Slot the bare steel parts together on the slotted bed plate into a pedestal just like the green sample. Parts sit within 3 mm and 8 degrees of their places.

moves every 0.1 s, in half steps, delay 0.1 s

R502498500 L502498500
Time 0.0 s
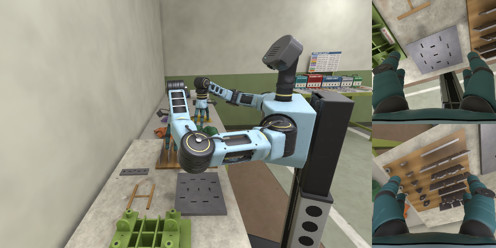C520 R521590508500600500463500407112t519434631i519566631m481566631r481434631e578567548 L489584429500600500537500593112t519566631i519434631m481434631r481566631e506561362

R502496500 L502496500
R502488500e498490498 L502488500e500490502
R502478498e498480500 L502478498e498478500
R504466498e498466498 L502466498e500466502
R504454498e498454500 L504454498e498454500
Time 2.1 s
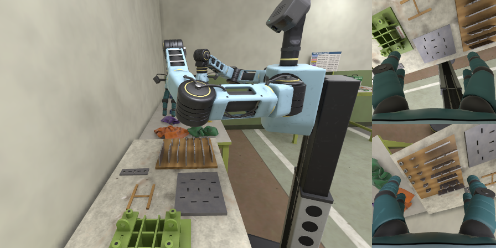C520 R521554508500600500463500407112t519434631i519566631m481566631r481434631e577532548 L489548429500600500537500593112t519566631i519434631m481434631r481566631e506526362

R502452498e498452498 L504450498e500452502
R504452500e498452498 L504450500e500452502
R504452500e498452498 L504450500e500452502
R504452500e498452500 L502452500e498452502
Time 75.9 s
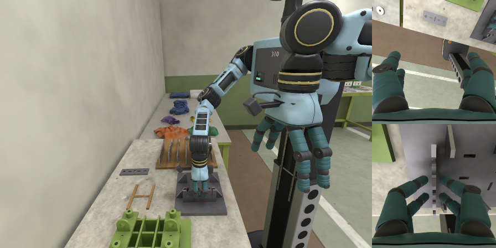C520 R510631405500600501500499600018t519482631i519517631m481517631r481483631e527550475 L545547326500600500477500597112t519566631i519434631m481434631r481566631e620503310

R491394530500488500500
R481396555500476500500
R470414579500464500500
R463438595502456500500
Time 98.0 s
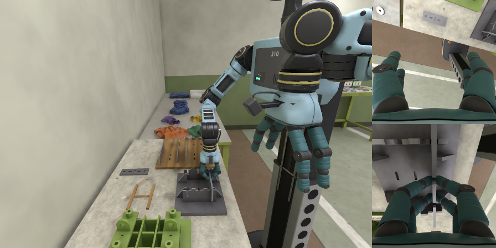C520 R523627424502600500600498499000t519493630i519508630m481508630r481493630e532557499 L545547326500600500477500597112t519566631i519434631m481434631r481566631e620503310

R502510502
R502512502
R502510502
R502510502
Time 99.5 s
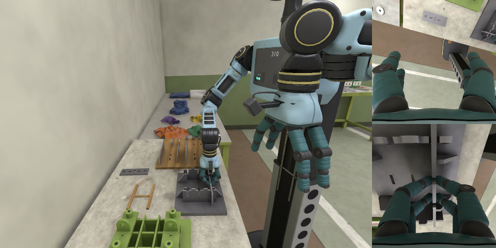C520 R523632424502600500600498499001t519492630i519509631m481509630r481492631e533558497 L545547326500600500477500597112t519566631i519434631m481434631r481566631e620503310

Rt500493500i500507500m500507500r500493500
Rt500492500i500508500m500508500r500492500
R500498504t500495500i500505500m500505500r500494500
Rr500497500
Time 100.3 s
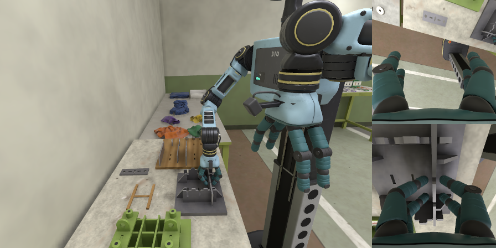C520 R523631424502600499600498499018t519483630i519517631m481517631r481483631e533558498 L545547326500600500477500597112t519566631i519434631m481434631r481566631e620503310

R489406536
R478408569
R467426601
R457448623
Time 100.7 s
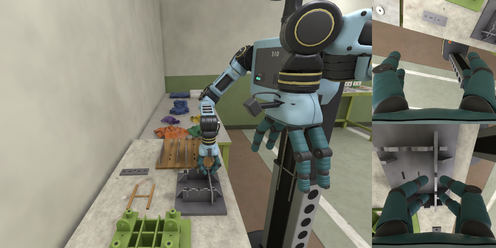C520 R521618428501600499600499499018t519483631i519517631m481517631r481483631e530554504 L545547326500600500477500597112t519566631i519434631m481434631r481566631e620503310

R454470635
R452484641502500500500
R452494643
R452500643
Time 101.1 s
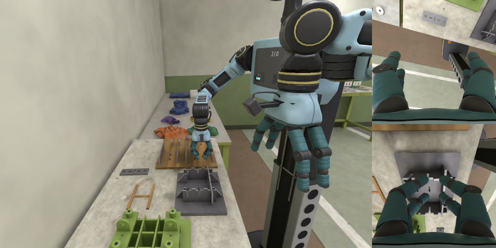C520 R514611447501600499600499499018t519483631i519517631m481517631r481483631e531547522 L545547326500600500477500597112t519566631i519434631m481434631r481566631e620503310

R450502643
R452506641
R452512641
R452520639
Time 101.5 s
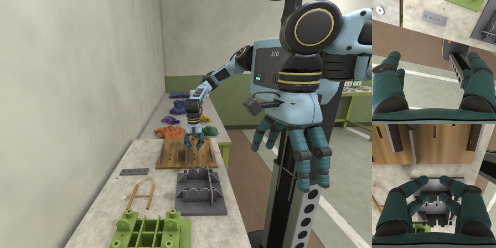C520 R507612470501600499600499499018t519483631i519517631m481517631r481483631e537537538 L545547326500600500477500597112t519566631i519434631m481434631r481566631e620503310

R454536633
R459556621
R469572593
R482582563e500514494
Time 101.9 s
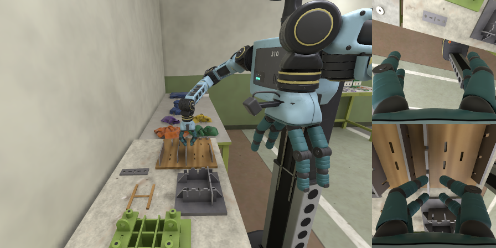C520 R499617491502600499600498499018t519483631i519517631m481517631r481483631e542531546 L545547326500600500477500597112t519566631i519434631m481434631r481566631e620503310

R491578534502500504500
R498566514
R500546504
hold
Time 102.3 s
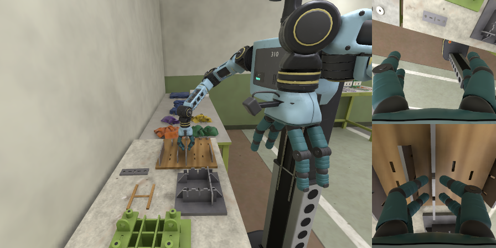C520 R496629499501600500600499499018t519483631i519517631m481517631r481483631e542533544 L545547326500600500477500597112t519566631i519434631m481434631r481566631e620503310

hold
hold
hold
hold
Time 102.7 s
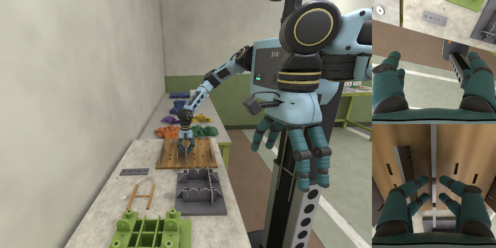C520 R496633499500600500600500499018t519483631i519517631m481517631r481483631e542535543 L545547326500600500477500597112t519566631i519434631m481434631r481566631e620503310

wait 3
R502500500
hold
hold
Rt500506499i500496500m500496500r500504500
Rt500506499
Rt500505500r500504500
Rt500504500i500496500m500496500r500504500
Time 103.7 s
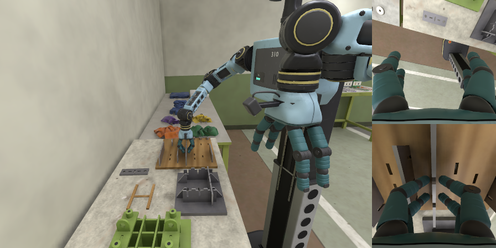C520 R496633499500600500600500499012t519487631i519515631m481515631r481485631e542535543 L545547326500600500477500597112t519566631i519434631m481434631r481566631e620503310

Rt500504500i500496500m500496500r500504500
Rt500505500i500496500m500496500r500504500
Rt500499500i500496500m500496500r500504500
Rt500499500i500501500m500501500r500504500
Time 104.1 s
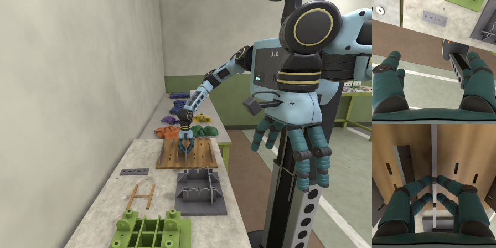C520 R496633499500600500600500499004t519491631i519511631m481511631r481489631e542535543 L545547326500600500477500597112t519566631i519434631m481434631r481566631e620503310

Ri500501500m500501500r500504500
Rt500508497i500490496m500490496r500509496
R502496500t500518491i500474486m500475486r500523486
R502480500t500526484i500463474m500463474r500534474
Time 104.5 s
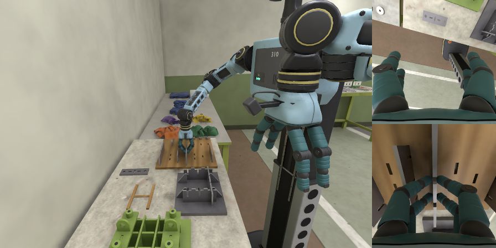C520 R496633499500600500600500499004t519491631i519511631m481511631r481492631e542535543 L545547326500600500477500597112t519566631i519434631m481434631r481566631e620503310

R502458500t500525484i500463473m500463473r500536472
R502428500m500464473r500535473
R504408492
R509394468
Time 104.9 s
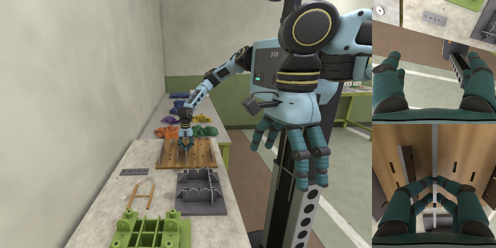C520 R496628499500600500600500499000t519493630i519509630m481508630r481493630e542533545 L545547326500600500477500597112t519566631i519434631m481434631r481566631e620503310

R512396438
R520412407500500498500
R521434385
R525456371
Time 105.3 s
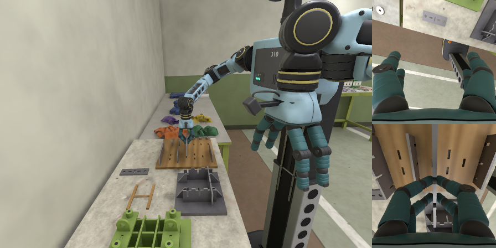C520 R498613491500600500600500499000t519493630i519509630m481508630r481493630e542528547 L545547326500600500477500597112t519566631i519434631m481434631r481566631e620503310

R526470363
R528482361498500498500
R530488361e450550409
R530492363
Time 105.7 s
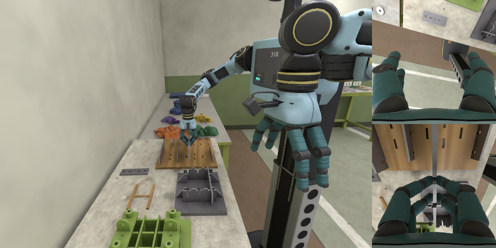C520 R501607470501600500600499499000t519493630i519509630m481508630r481493630e535536537 L545547326500600500477500597112t519566631i519434631m481434631r481566631e620503310

R528492363
R528496363
R528502365
R529508371
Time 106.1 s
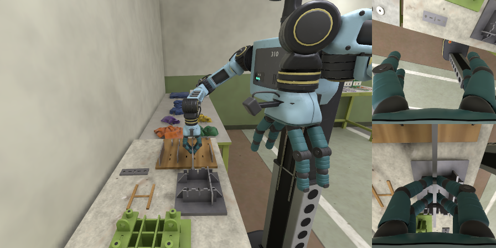C520 R505607448502600500600498499000t519493630i519509630m481508630r481493630e528544521 L545547326500600500477500597112t519566631i519434631m481434631r481566631e620503310

R525516385498500500500
R522524407
R516530434
R511530460
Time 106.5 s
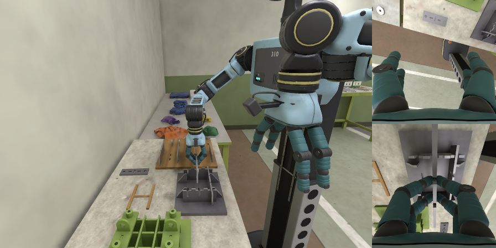C520 R509610429502600500600498499000t519493630i519509630m481508630r481493630e525549504 L545547326500600500477500597112t519566631i519434631m481434631r481566631e620503310

R507526480
R504516494
hold
hold
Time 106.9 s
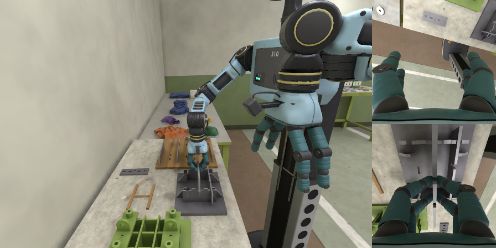C520 R510615423502600500600498499000t519493630i519509630m481508630r481493630e526551498 L545547326500600500477500597112t519566631i519434631m481434631r481566631e620503310

hold
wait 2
R502496504
R502496506i500464472
hold
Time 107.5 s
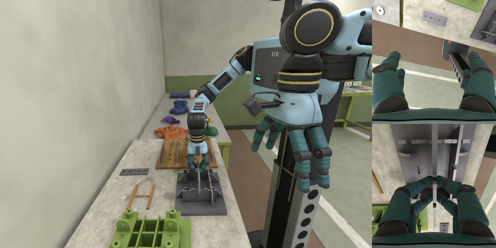C520 R510615423502600500600498499000t519493630i519509630m481508630r481493630e526551498 L545547326500600500477500597112t519566631i519434631m481434631r481566631e620503310

hold
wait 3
R504498502502500498500
R504502502
R504506502
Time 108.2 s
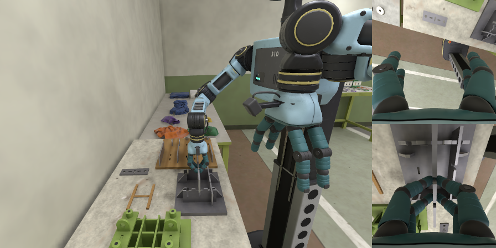C520 R510615424502600500600498499000t519493630i519509630m481508630r481493630e526551498 L545547326500600500477500597112t519566631i519434631m481434631r481566631e620503310

R502510502
R502510502
R502510502
R502510504
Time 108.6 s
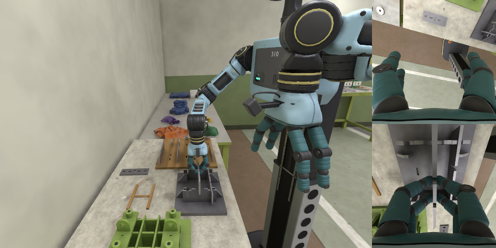C520 R510617424503600501600497499000t519493630i519509630m481508630r481493630e526551497 L545547326500600500477500597112t519566631i519434631m481434631r481566631e620503310

R502510504
R502510502
R502510502
R502512502
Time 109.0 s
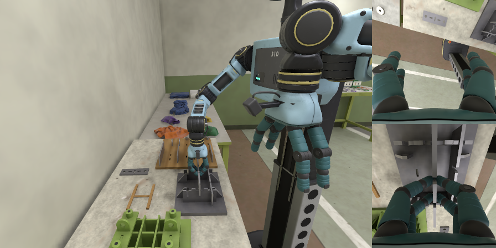C520 R510620424503600501600497499000t519493630i519508630m481508630r481493630e527552497 L545547326500600500477500597112t519566631i519434631m481434631r481566631e620503310

R502512502
R502512502
R502510502
R502510504
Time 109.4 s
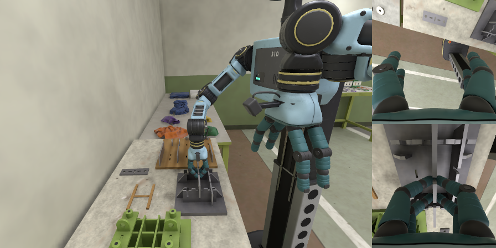C520 R510622424503600501600497499000t519493630i519508630m481508630r481493630e527553497 L545547326500600500477500597112t519566631i519434631m481434631r481566631e620503310

R502510504
R502510504
R502510502t500523486r500534474
R502512502
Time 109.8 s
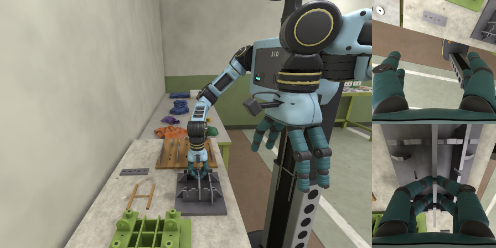C520 R510625424503600501600497499000t519493630i519508630m481508630r481493630e528553496 L545547326500600500477500597112t519566631i519434631m481434631r481566631e620503310

R502512502
R502512502
R502510504
R502510504
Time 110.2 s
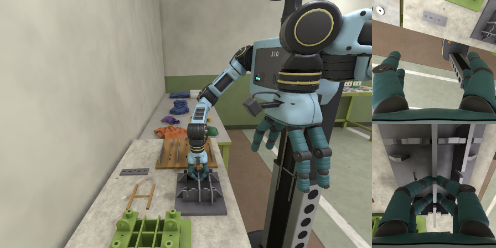C520 R510627424503600500600497499000t519493630i519508630m481508630r481493630e528554496 L545547326500600500477500597112t519566631i519434631m481434631r481566631e620503310

R502510504
R502512502
R502512502
R502512502
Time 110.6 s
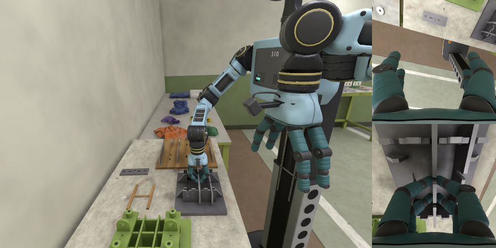C520 R510629424503600500600497499000t519493630i519508630m481508630r481493630e529554495 L545547326500600500477500597112t519566631i519434631m481434631r481566631e620503310

R502510504
R502510504
R502508504
hold
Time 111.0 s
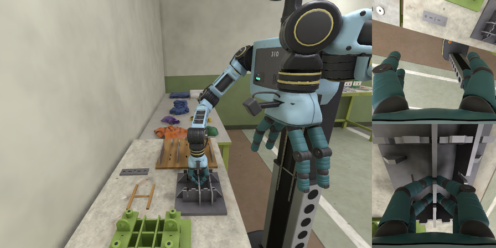C520 R510632424503600500600497499000t519493630i519508630m481508630r481493630e529555494 L545547326500600500477500597112t519566631i519434631m481434631r481566631e620503310

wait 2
R502500502t500517491i500472482m500473483r500526484
Rt500505498i500491496m500491496r500508496
Rt500499500i500501500m500501500r500499500
Rt500497500i500503500m500503500r500497500
Rt500495500i500505500m500505500r500494500
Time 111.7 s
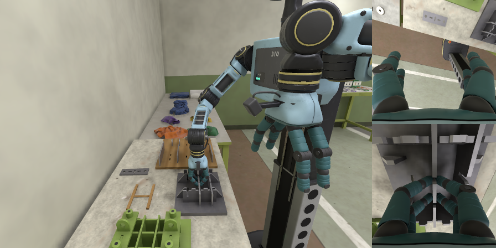C520 R511633424503600500600497499001t519492630i519509631m481509630r481492630e529555494 L545547326500600500477500597112t519566631i519434631m481434631r481566631e620503310

Rt500492500i500507500m500508500r500492500
Rt500492500m500506500r500493500
Rt500496501
R500494504
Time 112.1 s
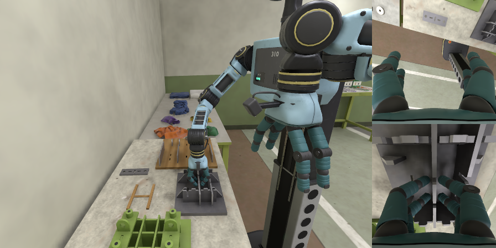C520 R511633424503600501600497499015t519484630i519516631m481516631r481485631e529555494 L545547326500600500477500597112t519566631i519434631m481434631r481566631e620503310

R500480504
R500460504
R498434506
R492414516m500500501
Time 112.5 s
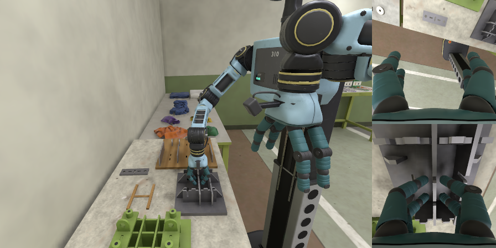C520 R510630424503600500600497499018t519483631i519517631m481517631r481483631e529555495 L545547326500600500477500597112t519566631i519434631m481434631r481566631e620503310

R477406539
R458410563
R442428588
R431446604
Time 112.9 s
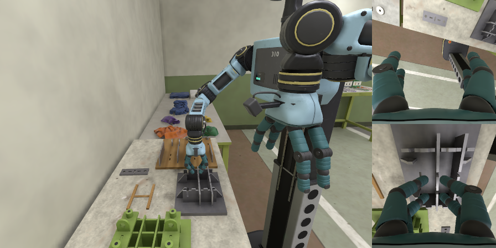C520 R507617428502600500600498499018t519483631i519518631m481518631r481482631e526550502 L545547326500600500477500597112t519566631i519434631m481434631r481566631e620503310

R425466614502500502500
R421478618
R421486618
R421490620
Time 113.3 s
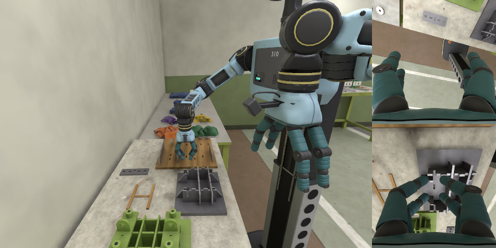C520 R496610445502600500600498499018t519483631i519518631m481518631r481482631e525544515 L545547326500600500477500597112t519566631i519434631m481434631r481566631e620503310

R419492620
R419494620500500502500
R419494618
R421496620
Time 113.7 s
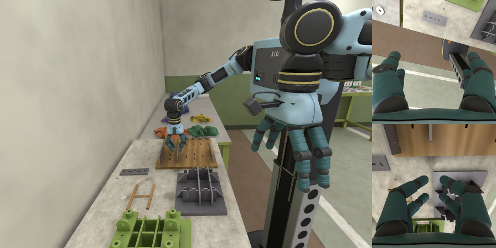C520 R483609463502600500600498499018t519483631i519518631m481518631r481482631e526539524 L545547326500600500477500597112t519566631i519434631m481434631r481566631e620503310

R421500620
R421508618500500502500
R423524614
R429542608
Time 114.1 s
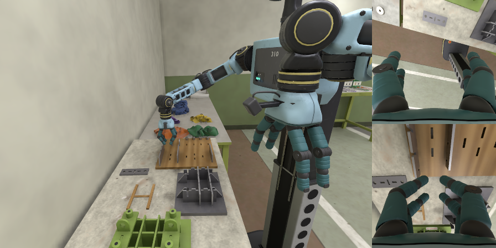C520 R470609482501600500600499499018t519483631i519518631m481518631r481482631e527535529 L545547326500600500477500597112t519566631i519434631m481434631r481566631e620503310

R442566588
R460586565502500504500
R479594537
R492588518
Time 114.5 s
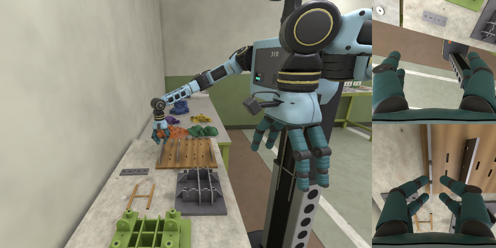C520 R460618497501600500600499499018t519483631i519518631m481517631r481482631e526537526 L545547326500600500477500597112t519566631i519434631m481434631r481566631e620503310

R500572506
R504552500
R504530498
hold
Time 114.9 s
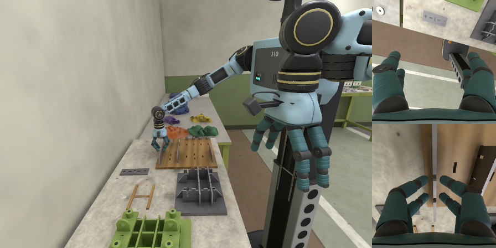C520 R459630500500600500600500499018t519483631i519518631m481517631r481482631e525541519 L545547326500600500477500597112t519566631i519434631m481434631r481566631e620503310

hold
hold
hold
hold
hold
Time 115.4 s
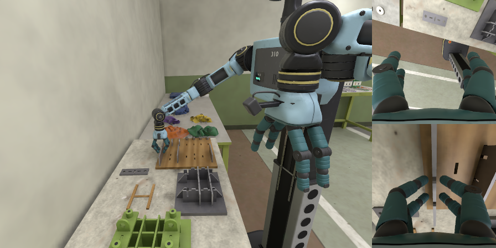C520 R459632499500600501600500499018t519483631i519518631m481517631r481482631e525542518 L545547326500600500477500597112t519566631i519434631m481434631r481566631e620503310

R502500500
hold
R502500498
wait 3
Rt500505500i500496501m500494500r500504501
hold
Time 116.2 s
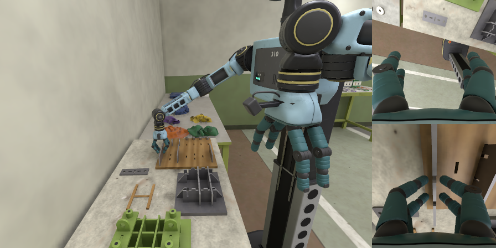C520 R459632499500600501600500499018t519483631i519518631m481517631r481482631e525542518 L545547326500600500477500597112t519566631i519434631m481434631r481566631e620503310

Rt500505500i500495500m500494499
Rt500505500i500494500m500494500r500505500
Rt500505500i500494500m500494500r500506500
Rt500505500i500494500r500506500
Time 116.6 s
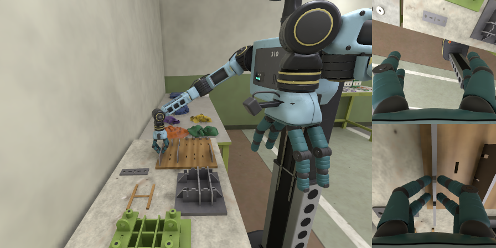C520 R459632499500600501600500499008t519489631i519513631m481511631r481486631e525542518 L545547326500600500477500597112t519566631i519434631m481434631r481566631e620503310

Rt500501500i500494500m500501500r500506500
Rt500502499i500497499m500497499r500502499
Rt500513494i500481490m500480490r500517491
Rt500522487i500468478m500466478r500530479
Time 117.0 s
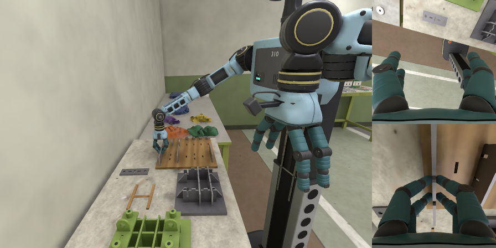C520 R459632499500600501600500499003t519491632i519510632m481511632r481491632e525542518 L545547326500600500477500597112t519566631i519434631m481434631r481566631e620503310

Rt500528482i500461469m500460469r500538471
R502498502m500461470r500537472
R502494502t500526483i500462470r500536472
R502478502
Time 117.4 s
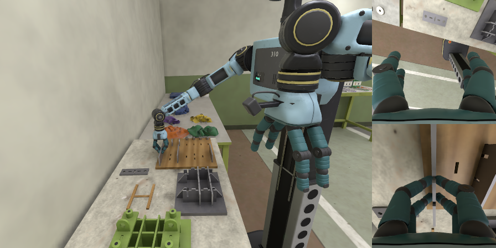C520 R459632499500600501600500499000t519493631i519508631m481508631r481493631e525542518 L545547326500600500477500597112t519566631i519434631m481434631r481566631e620503310

R502456500
R506426496
R512406484
R525396459
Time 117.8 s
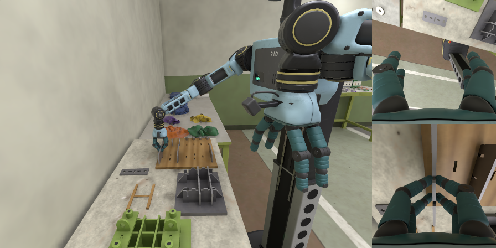C520 R459628499500600501600500499000t519493630i519508631m481508631r481492631e525540521 L545547326500600500477500597112t519566631i519434631m481434631r481566631e620503310

R540402429
R555422402498500498500
R565444386
R569464376
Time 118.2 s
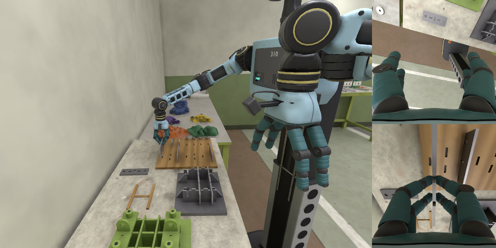C520 R463613490499600501600501499000t519493630i519508631m481508631r481492631e527536528 L545547326500600500477500597112t519566631i519434631m481434631r481566631e620503310

R571476372
R571486370
R573490370
R573492372
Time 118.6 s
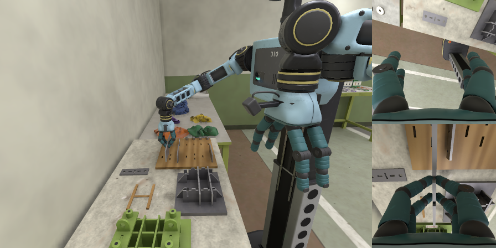C520 R474609470500600500600500499000t519493630i519508631m481508631r481492631e525538525 L545547326500600500477500597112t519566631i519434631m481434631r481566631e620503310

R573494372
R573496372
R571496372498500498500
R569502378
